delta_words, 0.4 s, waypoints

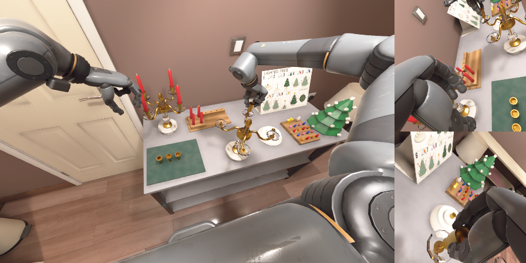R 269 414 526, 2 100 -5, 96 -1 28, 20, tips 17 28 123, 25 64 124, 6 65 125, -14 43 56. L -223 274 336, 0 100 2, -71 1 -70, 39, tips 17 -19 124, 26 -75 125, 6 -75 125, -13 -40 67. Base. Head -16 50. Camera 685, 0 77 64, 100 0 0

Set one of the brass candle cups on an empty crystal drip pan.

R left 2 down 7 away 3 tipaway 0 close 15t501516495i499492498m500491497r500500500 L right 0 open 1t500500500i500500500m500500500r500500500 B500500500 E500500
